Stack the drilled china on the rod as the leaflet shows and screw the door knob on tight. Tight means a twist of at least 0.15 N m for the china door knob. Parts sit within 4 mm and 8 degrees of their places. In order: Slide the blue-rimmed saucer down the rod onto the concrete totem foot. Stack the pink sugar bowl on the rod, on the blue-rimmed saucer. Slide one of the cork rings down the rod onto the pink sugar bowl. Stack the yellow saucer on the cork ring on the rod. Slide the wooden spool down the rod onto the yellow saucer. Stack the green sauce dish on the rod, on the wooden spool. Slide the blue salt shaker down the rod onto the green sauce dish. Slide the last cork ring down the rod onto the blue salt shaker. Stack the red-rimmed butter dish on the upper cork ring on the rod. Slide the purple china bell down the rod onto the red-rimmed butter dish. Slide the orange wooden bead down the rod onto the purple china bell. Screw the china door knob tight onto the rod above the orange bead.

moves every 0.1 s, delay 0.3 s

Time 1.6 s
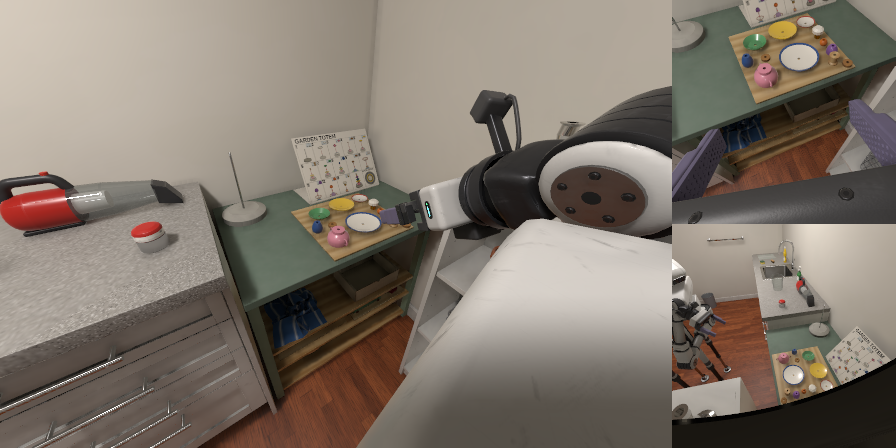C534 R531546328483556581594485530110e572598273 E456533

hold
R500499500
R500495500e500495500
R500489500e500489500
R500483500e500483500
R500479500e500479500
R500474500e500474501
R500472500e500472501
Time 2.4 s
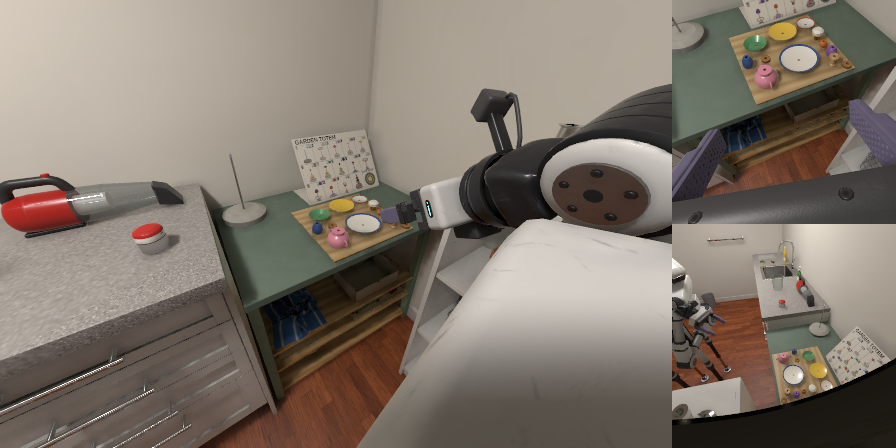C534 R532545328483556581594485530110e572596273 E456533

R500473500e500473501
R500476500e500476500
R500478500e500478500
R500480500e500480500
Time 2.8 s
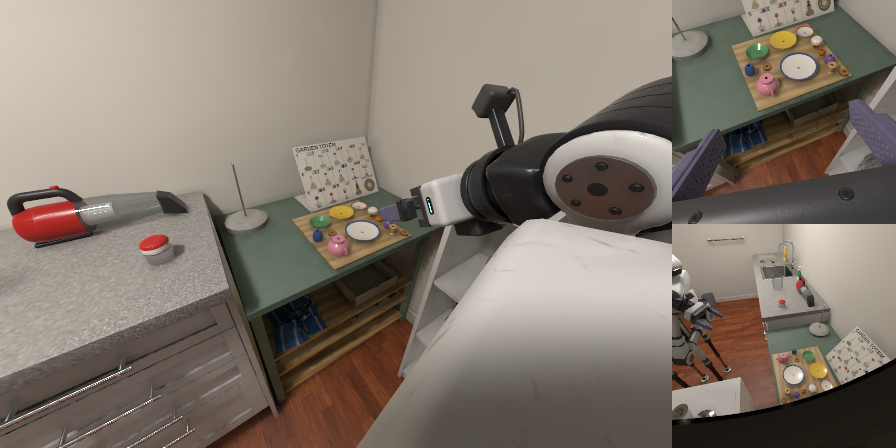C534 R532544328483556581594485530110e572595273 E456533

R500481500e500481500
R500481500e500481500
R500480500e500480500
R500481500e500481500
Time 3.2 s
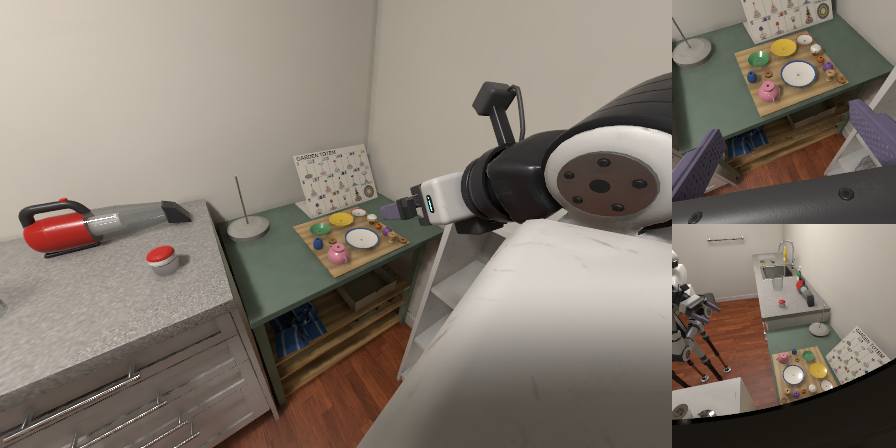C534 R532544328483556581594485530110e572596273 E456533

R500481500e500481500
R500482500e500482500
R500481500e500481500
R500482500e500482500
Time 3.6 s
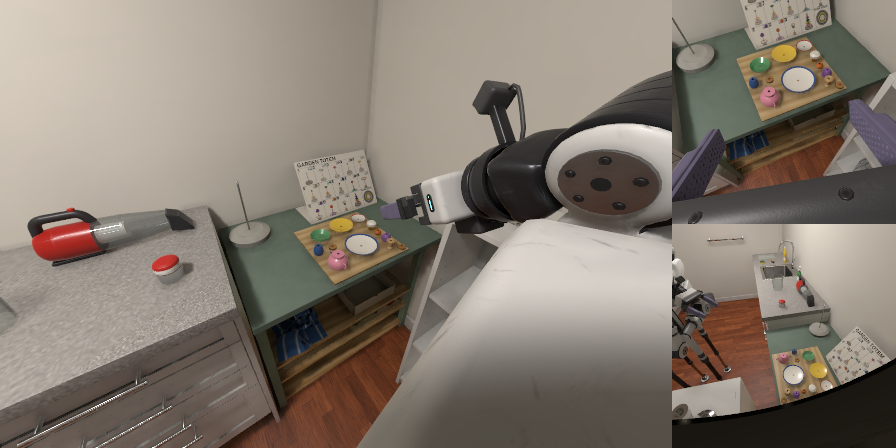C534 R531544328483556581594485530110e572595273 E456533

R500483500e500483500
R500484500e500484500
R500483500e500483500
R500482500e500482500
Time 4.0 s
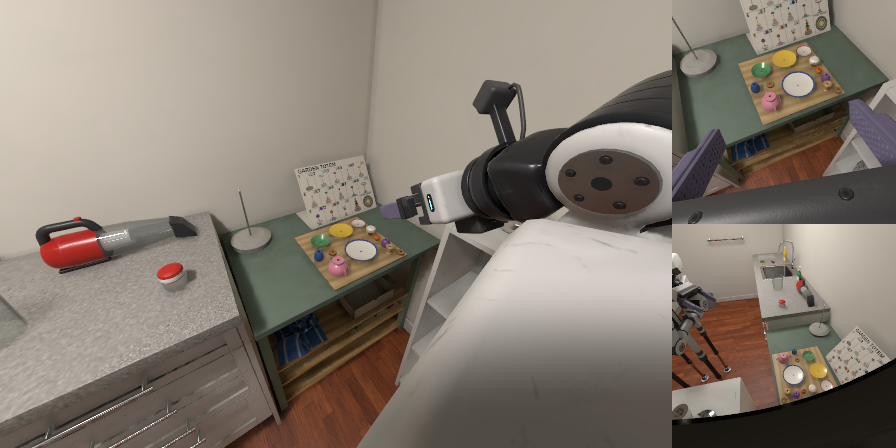C534 R531543328483556581594485530110e572595273 E456533

R500482500e500482500
R500483500e500483500
R500484500e500484500
R500486500e500486499
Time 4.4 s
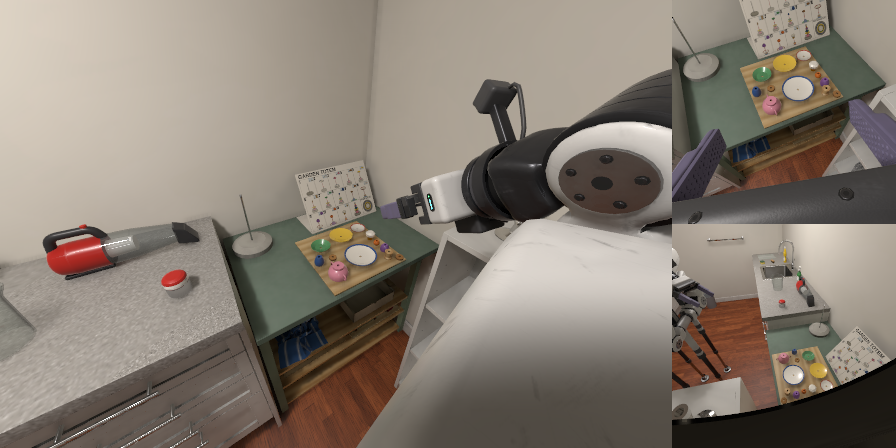C534 R531543328483556581594485530110e572596273 E456533

R500490500e499490498
hold
hold
hold
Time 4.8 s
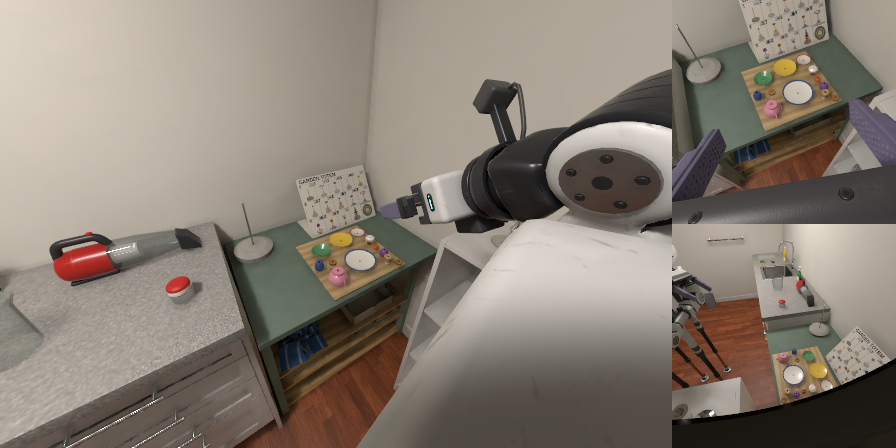C534 R531544328483556581594485530110e572596273 E456533

hold
hold
R497502509500503501500
R493506520499506502500e498499506
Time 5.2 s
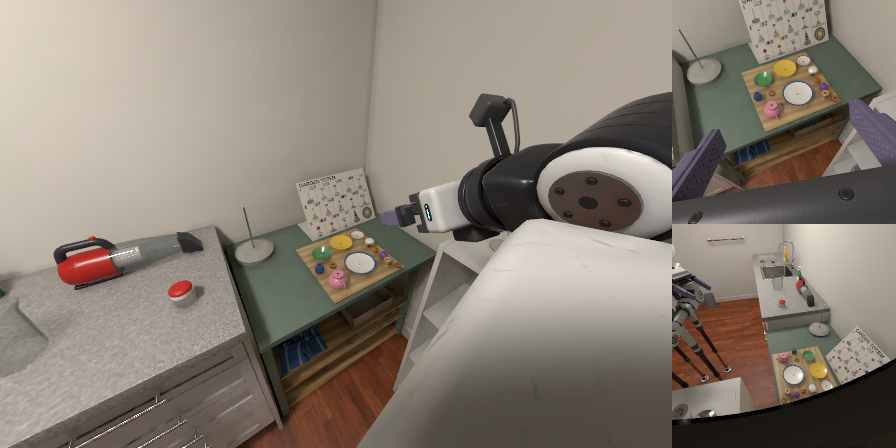C534 R532546328483556581594485530110e572598273 E456533

R489511533498510504500e499495504
R487514541498513505500e500489502
R485515546498515505500e502482500
R485516548498515505500e502475500
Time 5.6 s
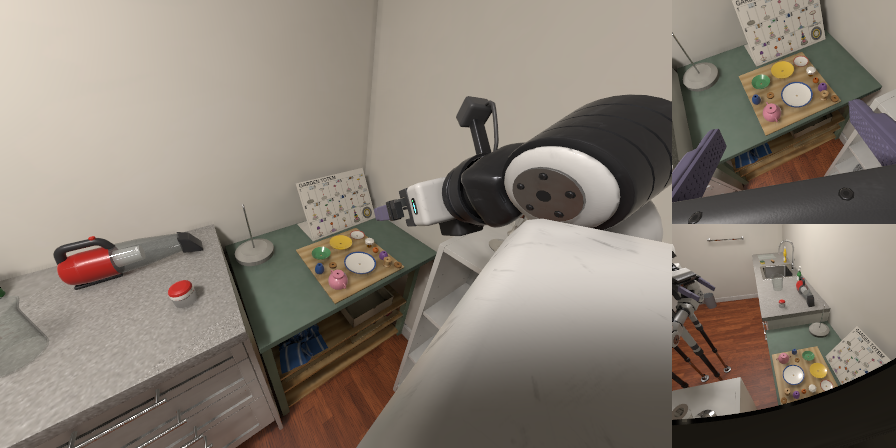C534 R530548334487557581596487524110e571598274 E456533

R485515547498515505500e502468500
R487515543498514505500e499468504
R490512533498511504500e497478508
R492508523499507503500e495491512
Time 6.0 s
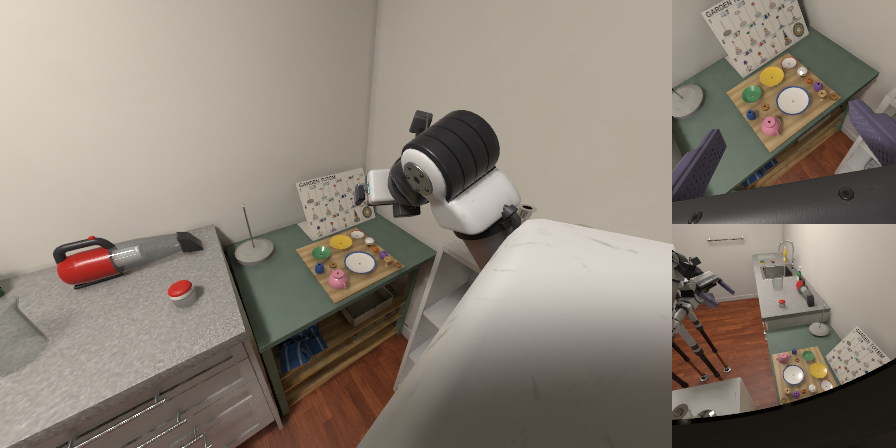C534 R523554353500560580600495504110e572591275 E456533

R496504512
hold
hold
hold
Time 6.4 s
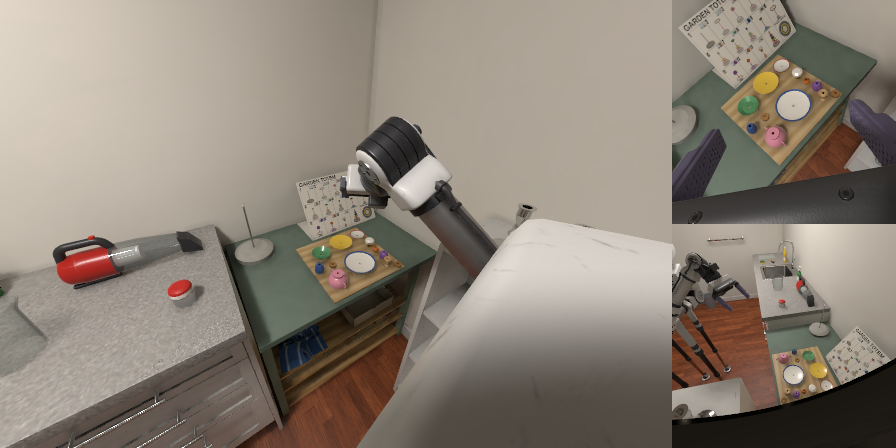C534 R519558365508562578600500490110e570581279 E456533

hold
B503502495
B508506485
R500500500500501500500 B514510473
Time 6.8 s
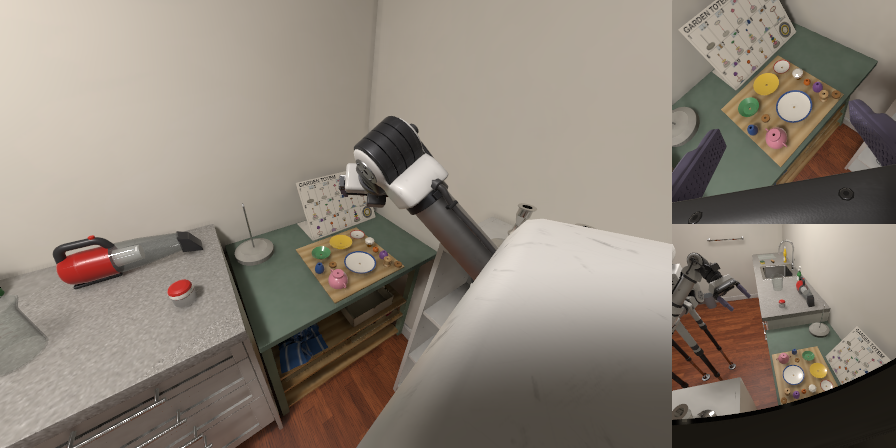C534 R519558365508562578600500490110e570581279 E456533

B519514462
R499500500500500500500 B524517452
B529520443
B533522435
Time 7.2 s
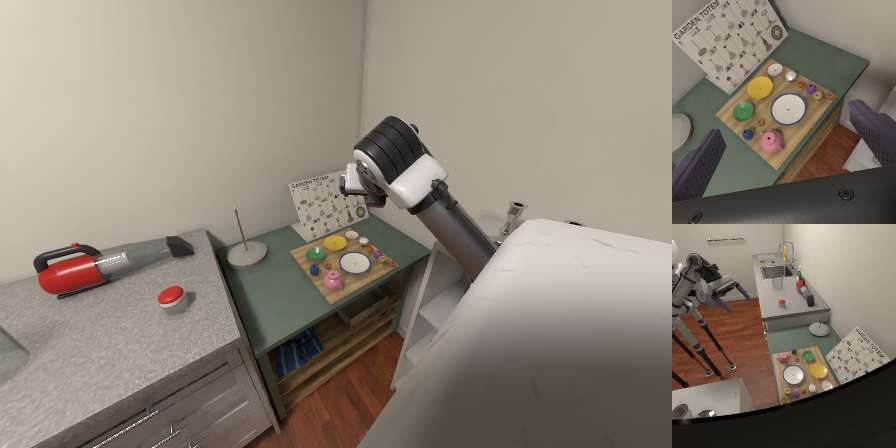C534 R519558365508562578599500489110e570581279 E456533

B537524429
B540526424
B541527421
B541527420
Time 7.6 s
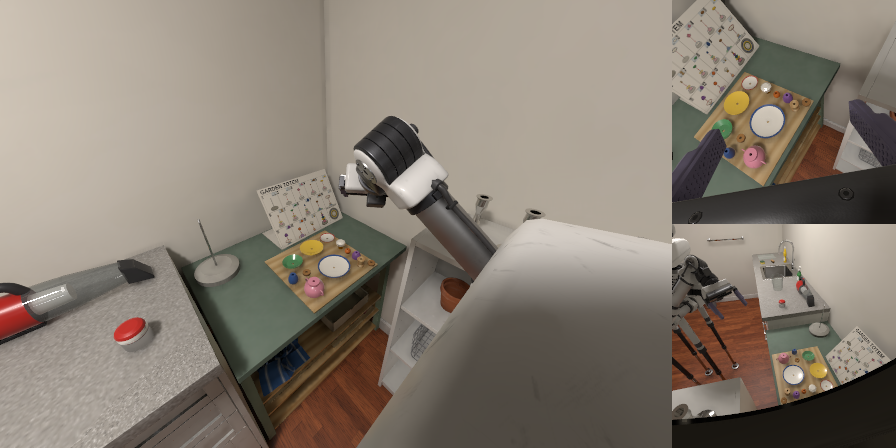C534 R519558365508562578599500490110e570581279 E456533

B541527420
B541527422
B539526425
B536524430
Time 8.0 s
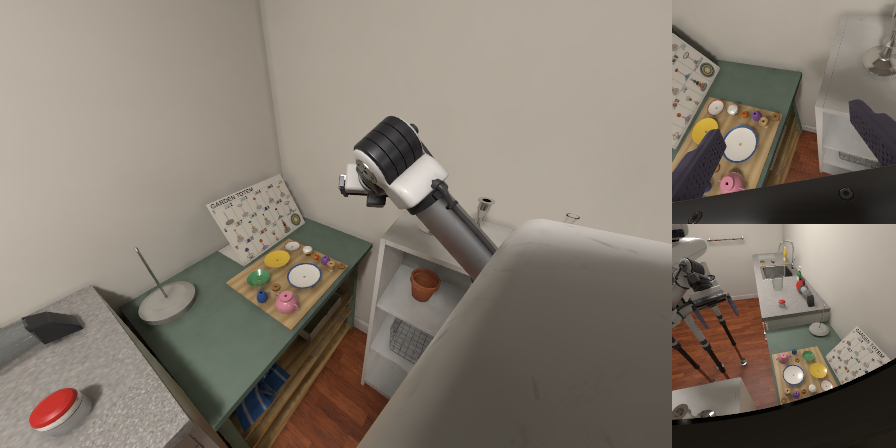C534 R519558365508562578599500490110e570581279 E456533

B533522437
B528519445
B523516454
B518513464
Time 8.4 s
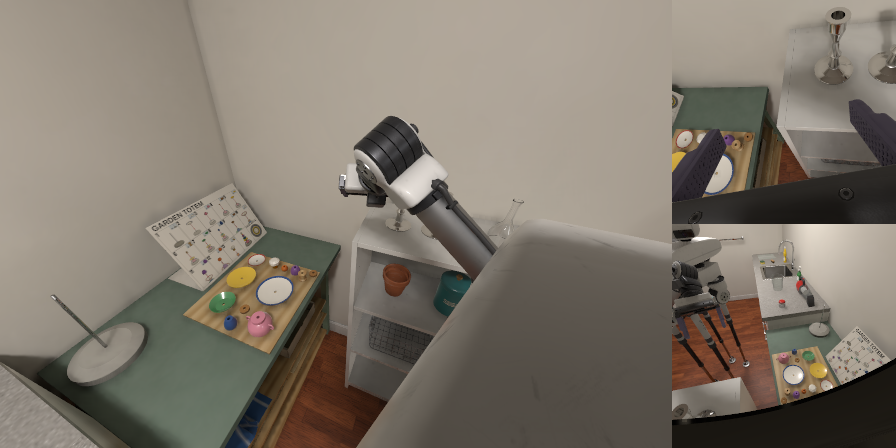C534 R519558365508562578599500490110e570581279 E456533

B513509475
B507505486
hold
R501500500
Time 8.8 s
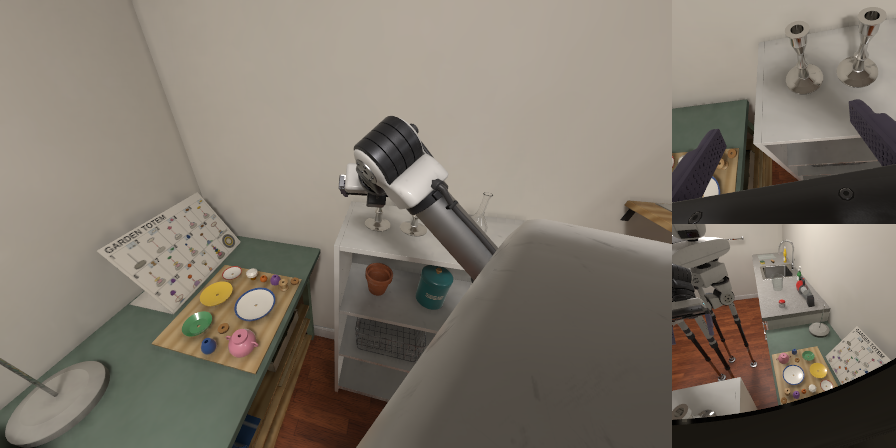C534 R519558365508562578599500490110e570581279 E456533

hold
hold
hold
hold
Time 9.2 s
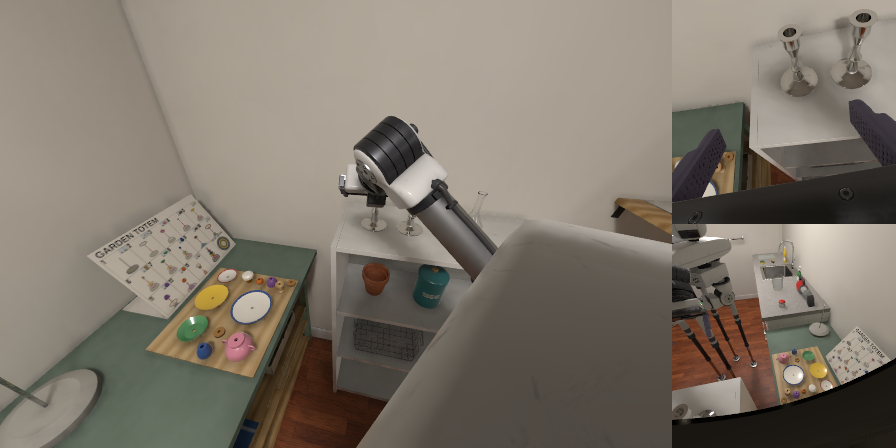C534 R519558365508562578599500490110e570581279 E456533

hold
E507501
E529504
E561508
E596512
E624515
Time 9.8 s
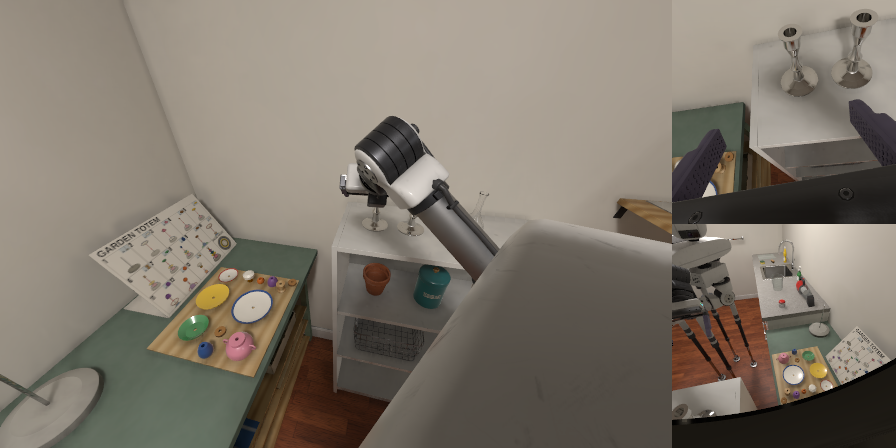C534 R523558365510562578599500487110e571581277 E458534

E640517
E642517
E629516
E603513
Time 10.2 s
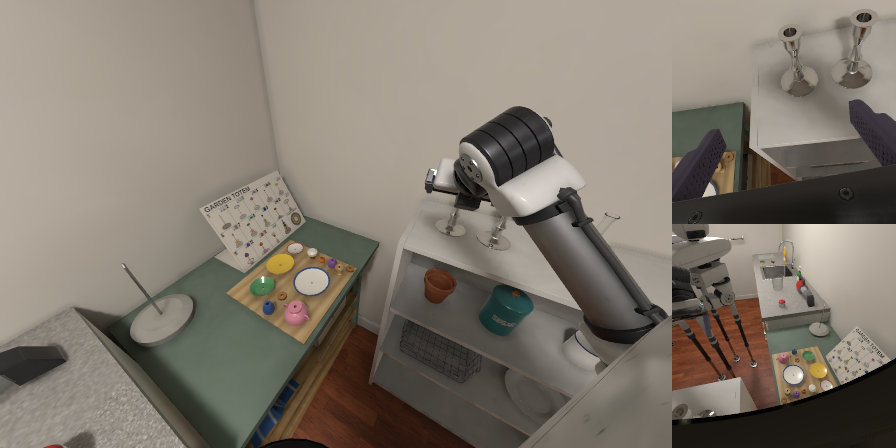C537 R580556342543562566584500445110e586580242 E484537

E566508
hold
hold
hold
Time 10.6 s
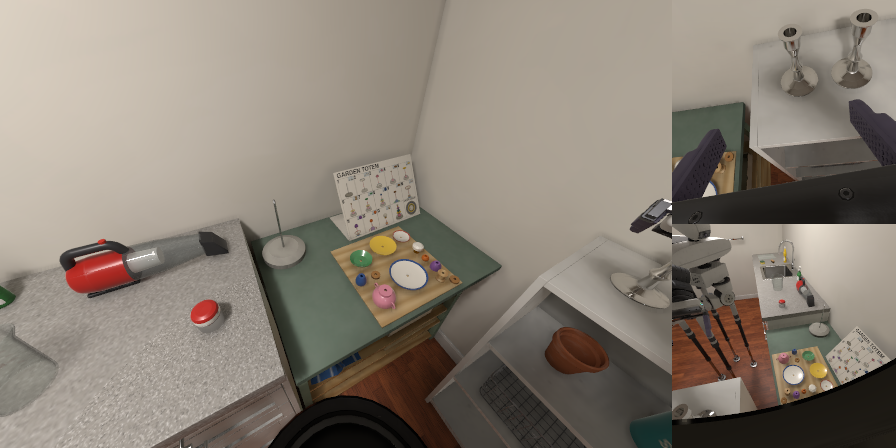C541 R624555293569562539549500413110e584579202 E511540

hold
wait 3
Re496494494
Re493487491
hold
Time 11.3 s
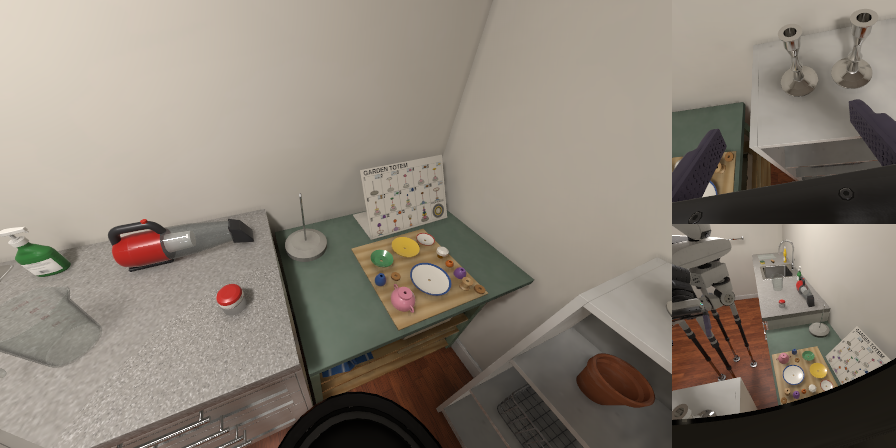C541 R627555288570562536545500411110e582579198 E514540

hold
hold
hold
hold
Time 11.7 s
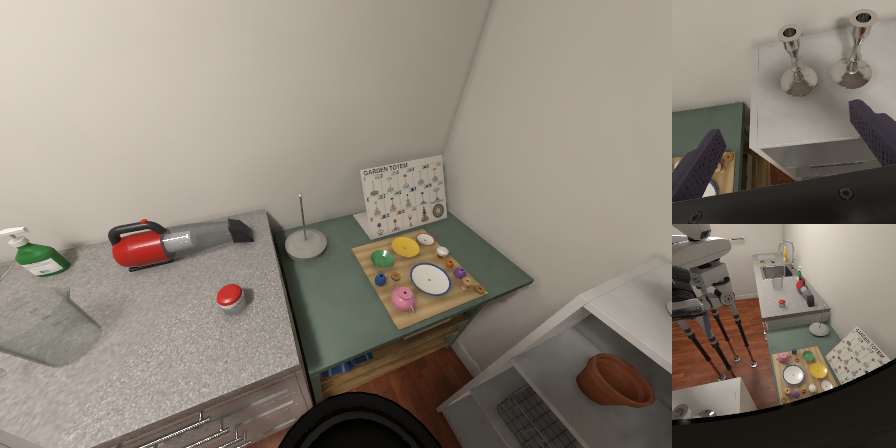C541 R627555288570562536545500411110e581576195 E514540

hold
R500501503501500500500
R499503509502501500500e501497502
R498507518504502501500e502495503
R496510527507502502500e504494507
R494513535509502502500e505492509
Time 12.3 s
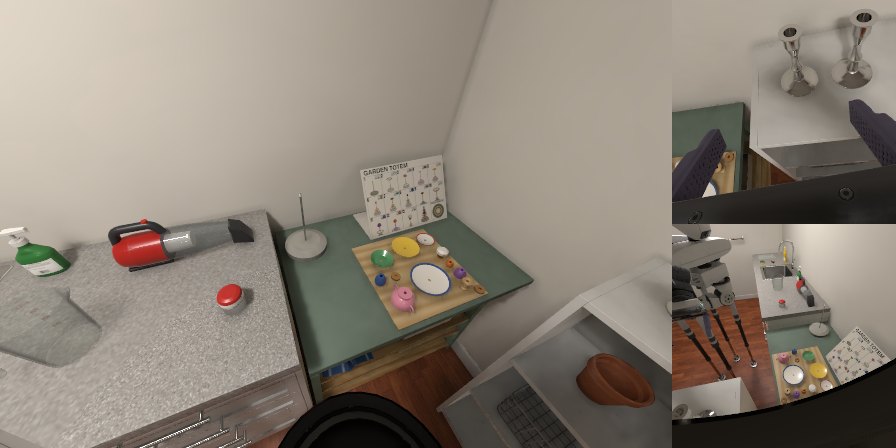C541 R627555288570561536545500411110e581576196 E514540

R492517541511503503500e506490512
R488522545513503505500e506489513
R484527549514503507500e507488516
R480532552515502508500e507487517
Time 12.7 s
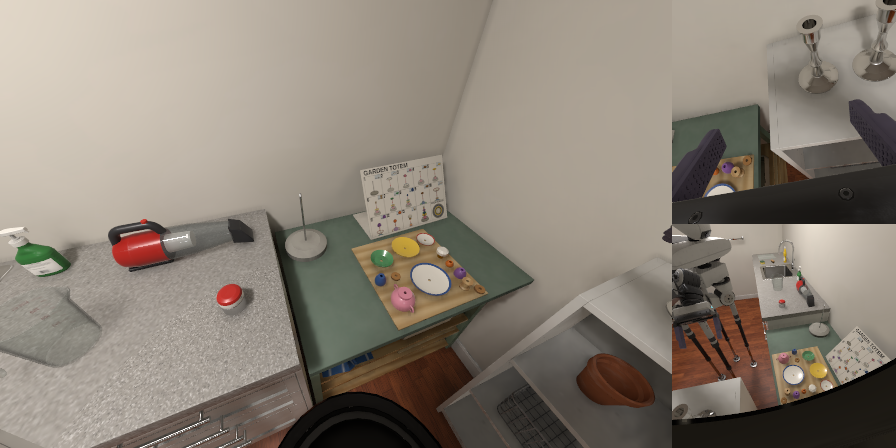C541 R625560300570559540542511410110e583572200 E514540

R475536552516502510500e507487518
R470540550516502512500e507487519
R467543546516502514500e506486520
R464546542515501517500e505486519
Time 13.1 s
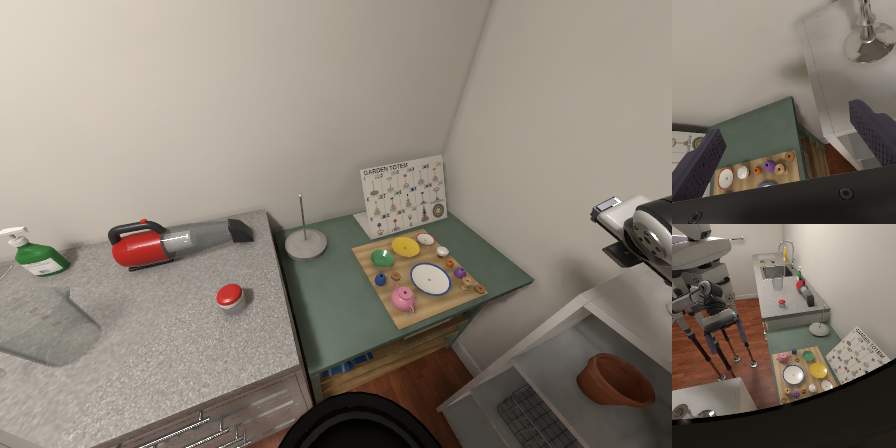C541 R619570318567558547537530412110e585568205 E514540

R461548536514501519500e504487519
R459549529512502520500e504488518
R459547522511502520500e503489516
R461544516509502520500e501486516
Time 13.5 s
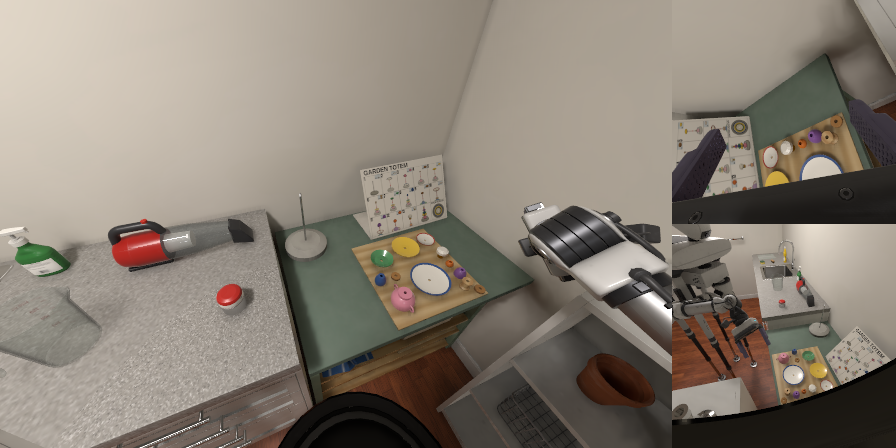C541 R604590339555559560523558422110e588561215 E514540

R463542510506502520500e501488515
R467537506504503519500e501490514
R471532502503503517500e500491511
R476526500502503514500e500492509
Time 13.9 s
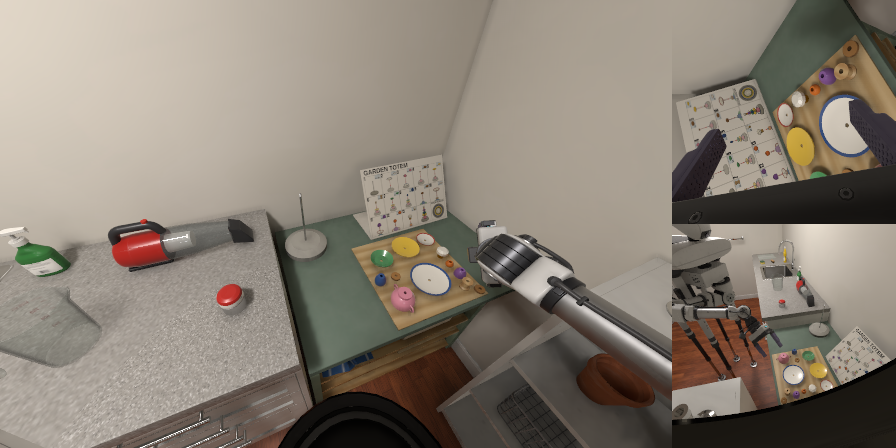C541 R587609347540563567502572431110e589556222 E514540

R481520499501502511500e500494507
R487513499501501508500e499494505
R493508499500501505500e500496501
Re500498501
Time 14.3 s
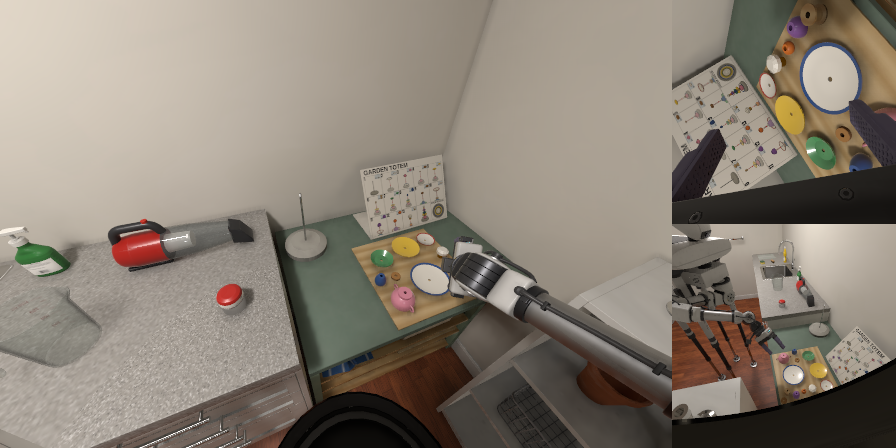C541 R576621347528568568483573434110e589553226 E514540

hold
hold
R501509501500500500460
R501518503500500500460
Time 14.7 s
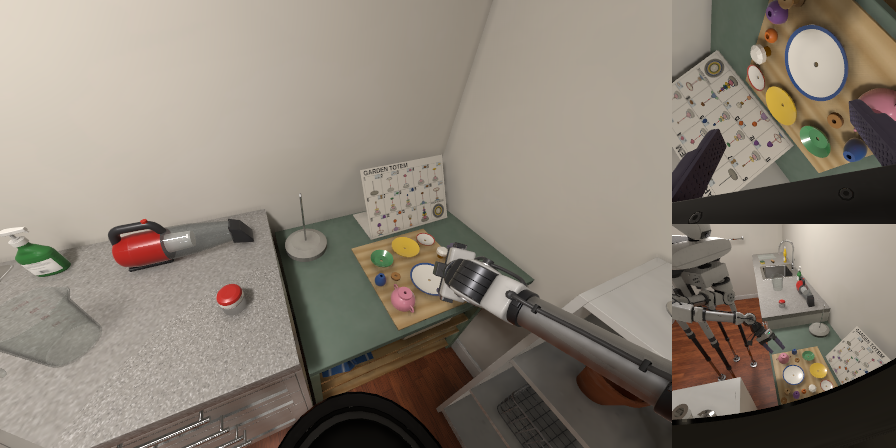C541 R573624347524570567477572434110e589552227 E514540

R502530506500500500460
R503538508500499500460
R503545509500499500460
R504546509500500500460
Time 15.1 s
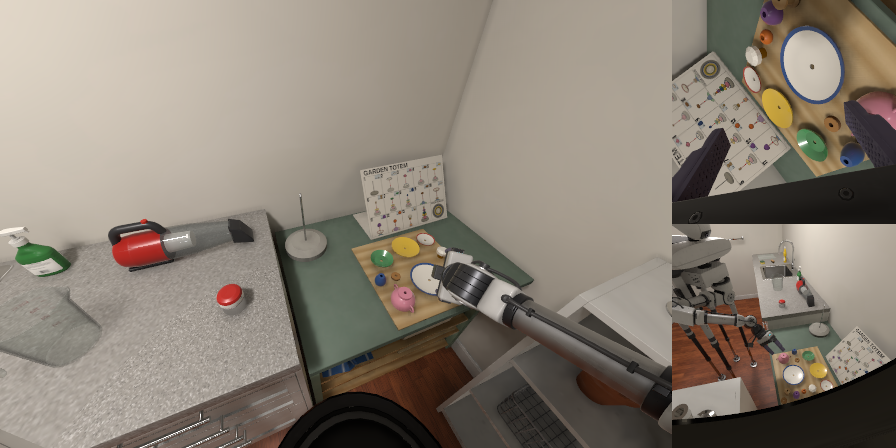C541 R574629348524570567477572434095e590556228 E514540

R503545508500500500460e506538512
R502540507500500500471
R502531506
R502521504
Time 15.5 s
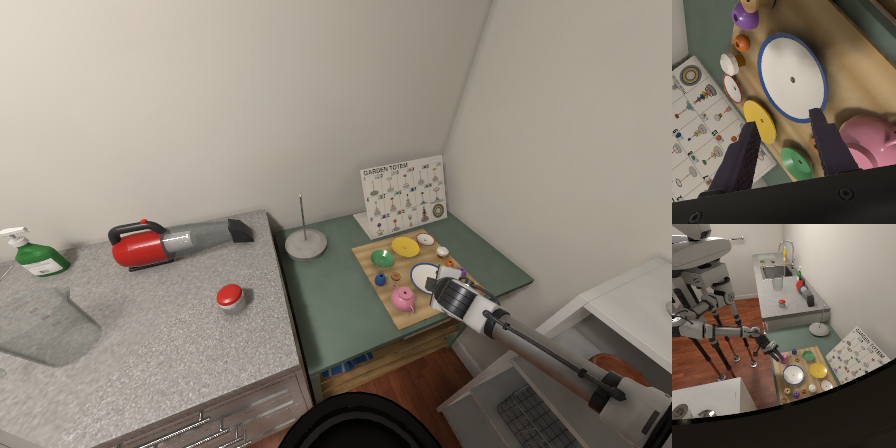C541 R575650352524570568478572434030e595576234 E514540

R501510502
hold
R500500500
hold
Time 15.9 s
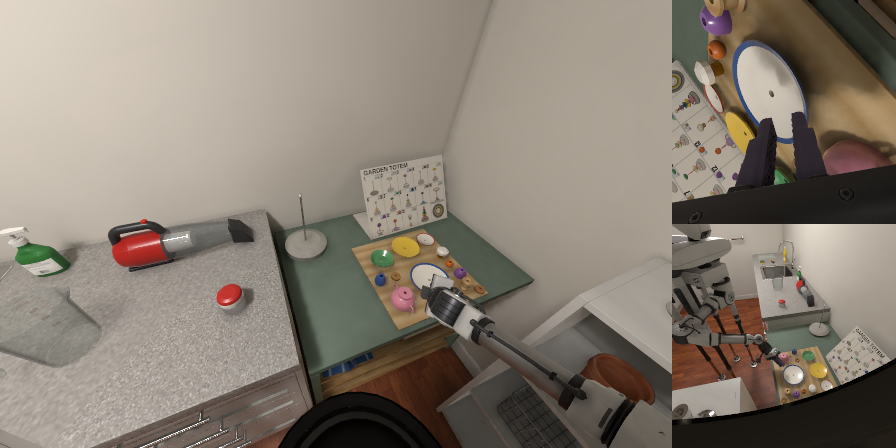C541 R576659354524570568478572434016e595584236 E514540

R500502500
R501510501
R502519503
R503523506
R503520508
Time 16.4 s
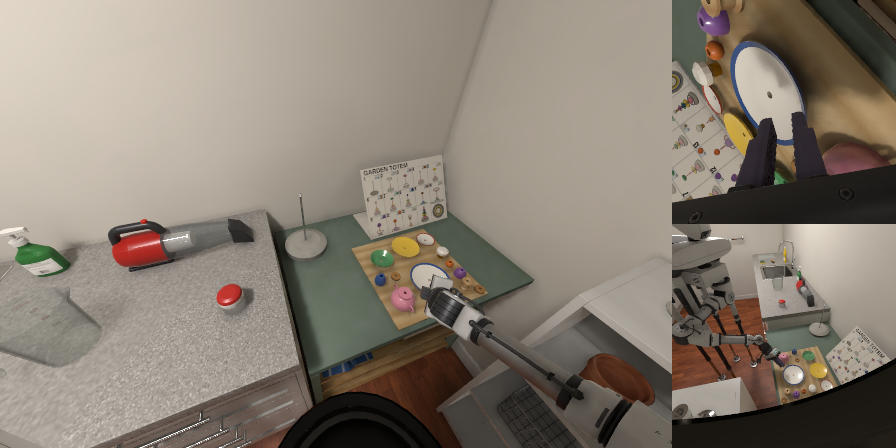C541 R576660354524570568478572434016e595585237 E514540

R503513509
R503506509
R502502506
hold
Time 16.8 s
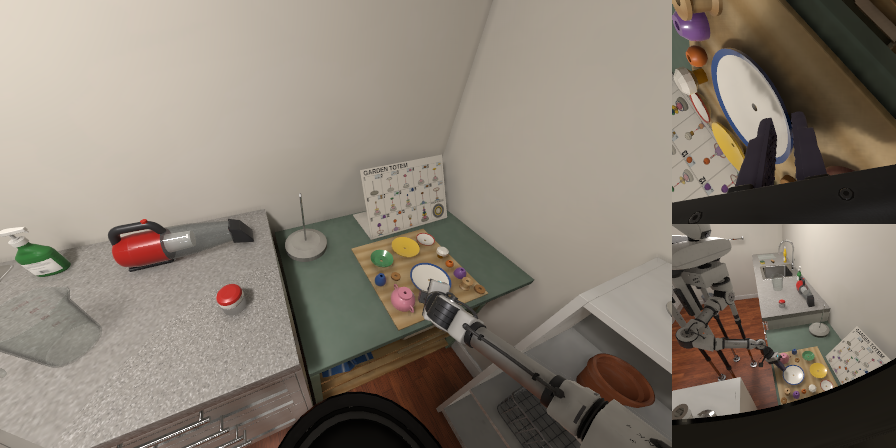C541 R577668357523570568478572434016e595591239 E514540

hold
R501500501500500500484
hold
hold
hold
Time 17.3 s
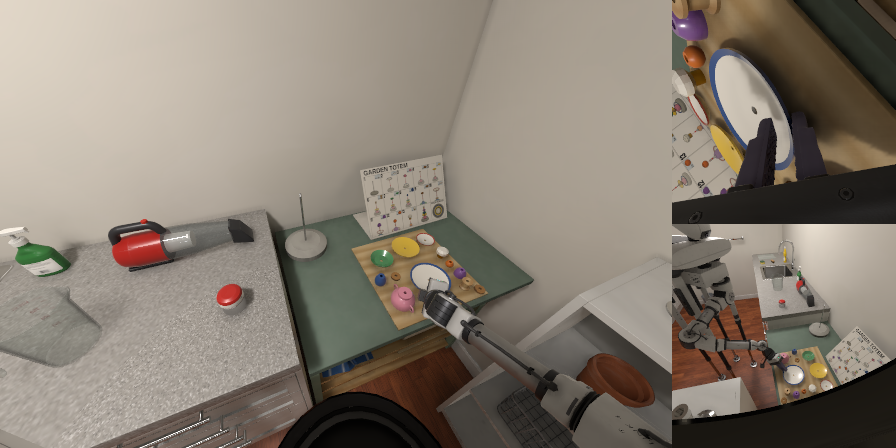C541 R578669359524570568478572434016e595593241 E514540

hold
hold
hold
hold
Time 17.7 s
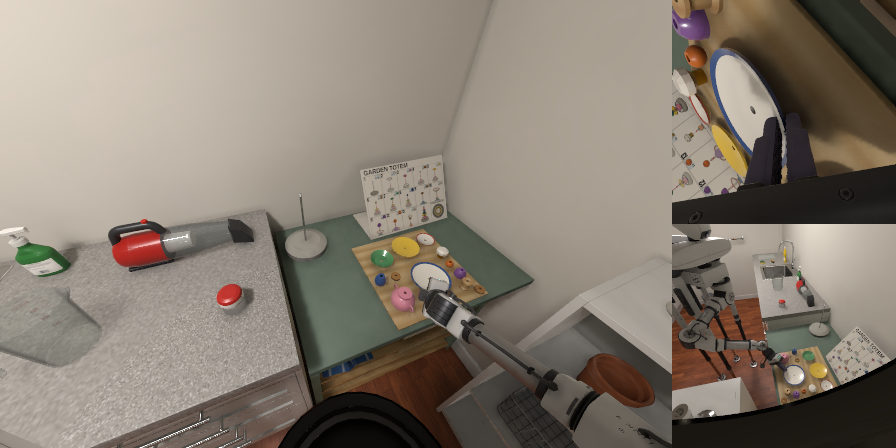C541 R578669359524569568478572434006e595593241 E514540

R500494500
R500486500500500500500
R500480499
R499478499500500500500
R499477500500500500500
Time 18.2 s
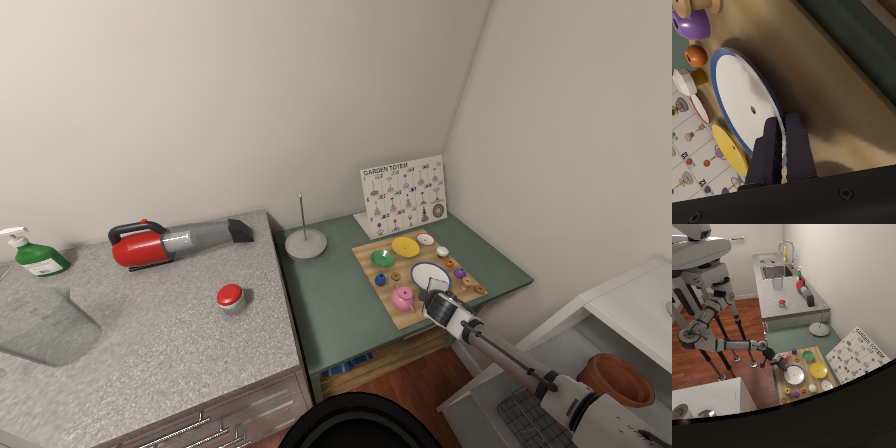C541 R578667359524569568478572434005e595591241 E514540

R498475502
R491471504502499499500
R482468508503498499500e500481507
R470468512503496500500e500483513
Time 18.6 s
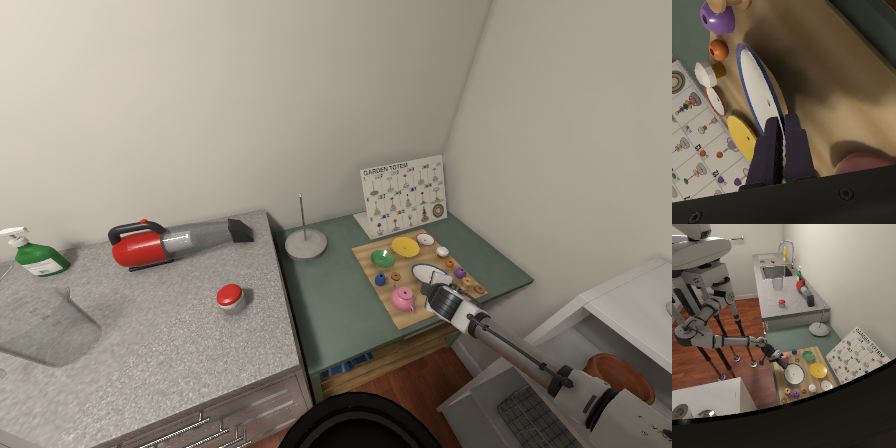C541 R577658359524569569478573435005e595584240 E514540

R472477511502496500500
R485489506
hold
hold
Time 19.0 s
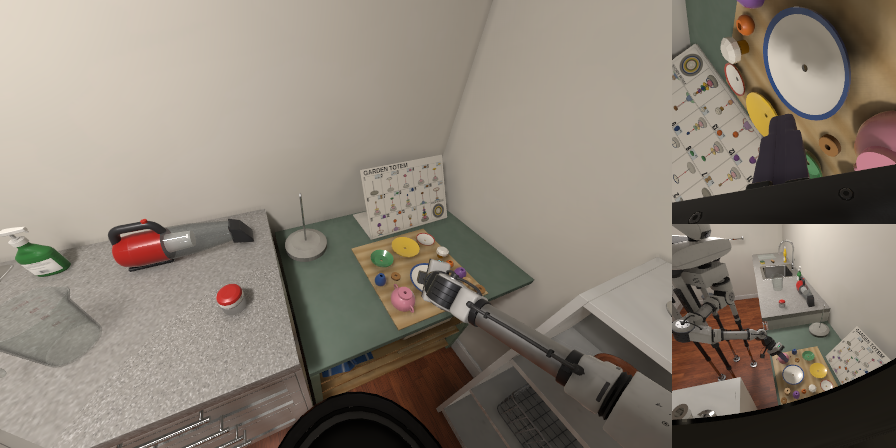C541 R568646362521566572481575436000e595577244 E514540

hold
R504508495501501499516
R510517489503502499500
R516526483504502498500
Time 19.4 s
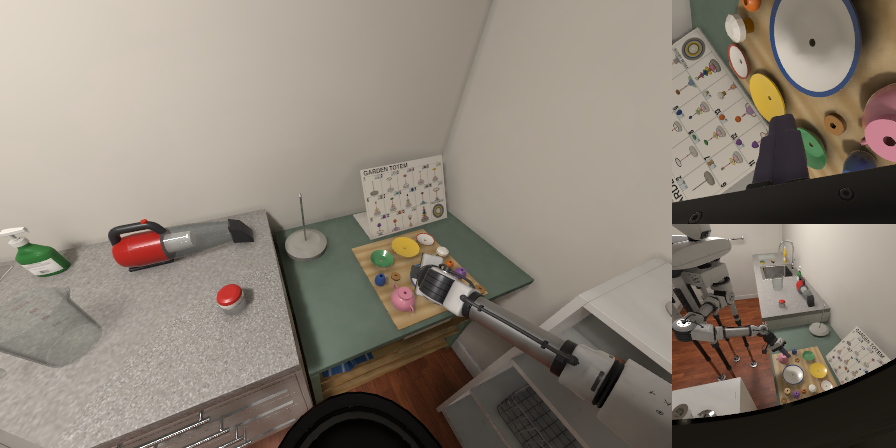C541 R567644363521566572482575437000e595577244 E514540

R519530481505503498500
R517527483504503498500
R512520487503502499500
R506510493502501499500
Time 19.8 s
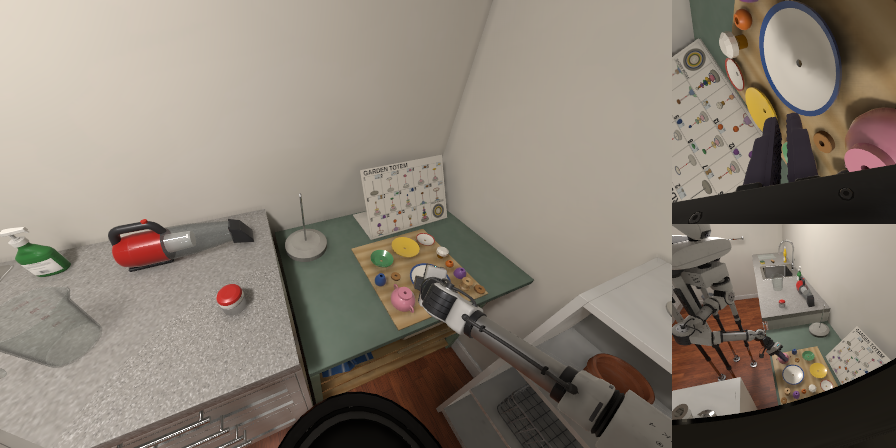C541 R572654357525562575482579441016e595589235 E514540

R502504497
hold
hold
R500510502
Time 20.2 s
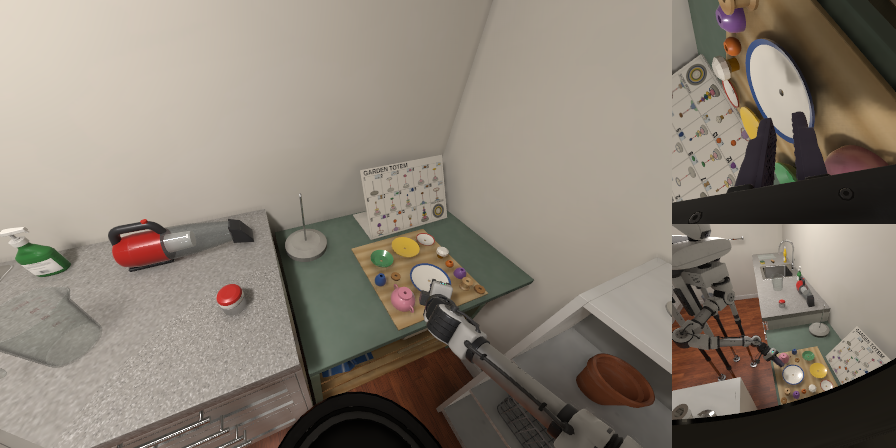C541 R576659354527559576482581444016e593595230 E514540

R501520503
R502524505
R503521507
R503513509
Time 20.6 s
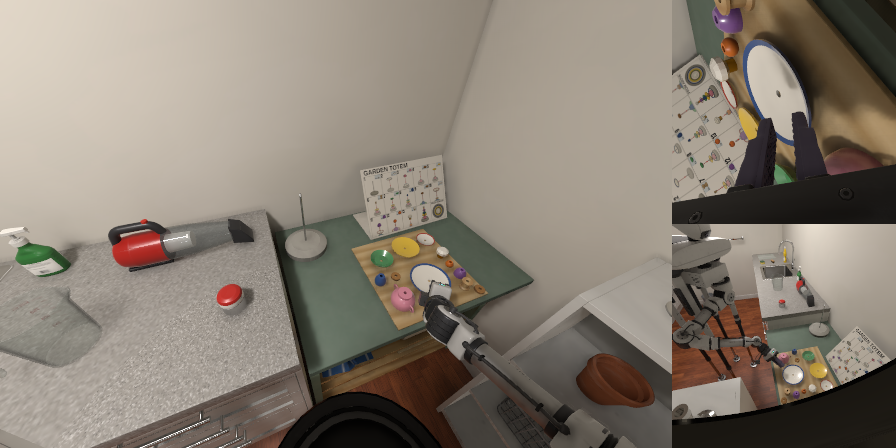C541 R576661354527559576481581444016e593597230 E514540

R503506509
R502502506
hold
R501500501500500500484
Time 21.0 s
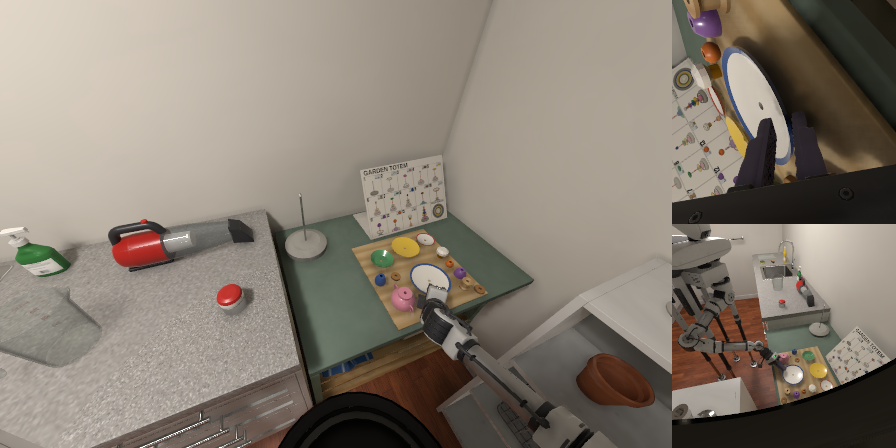C541 R577669357527559576482581444016e592603232 E514540

hold
R501501501
hold
hold
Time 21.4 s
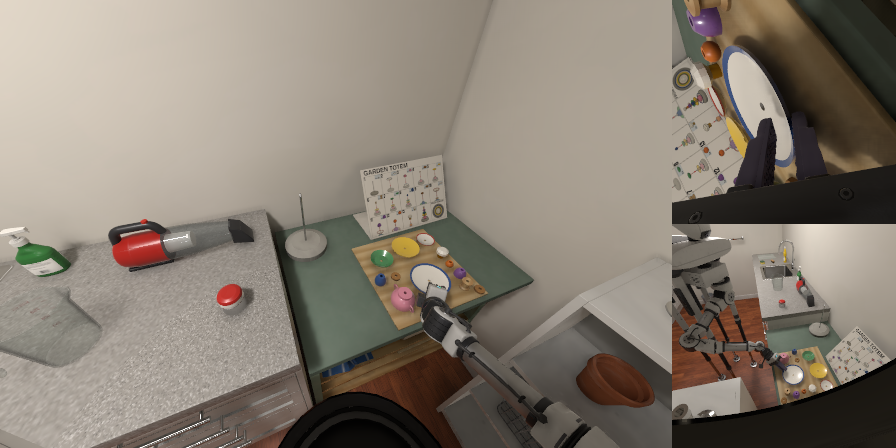C541 R577669358527559576482581444016e592603234 E514540

hold
hold
hold
R500495500501500500500
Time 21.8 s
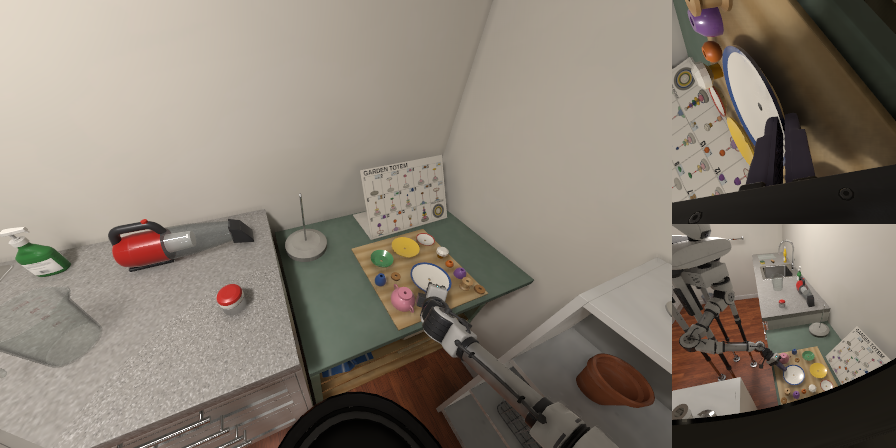C541 R577669359527558577482581445004e592604234 E514540

R500489500502500499500
R500485500503500499500
R500483500504500499500
R500483500504500499500
R500485500504500498500
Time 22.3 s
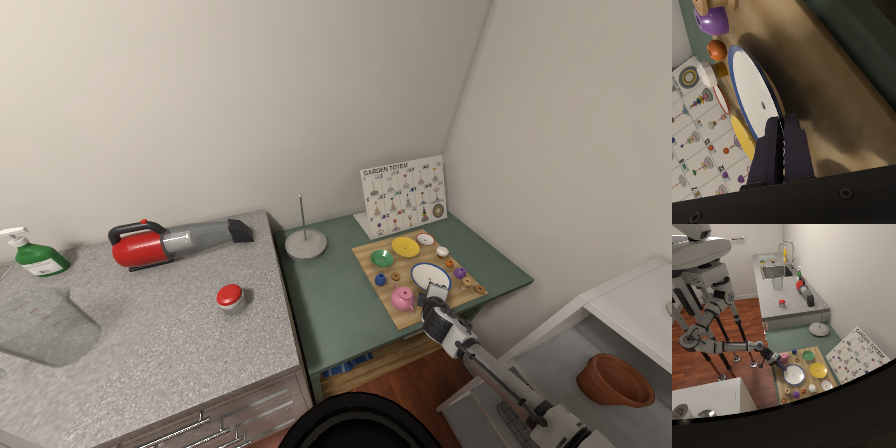C541 R577667358527557578482582446004e592604232 E514540

hold
R500496500
R500499500501500500500
hold
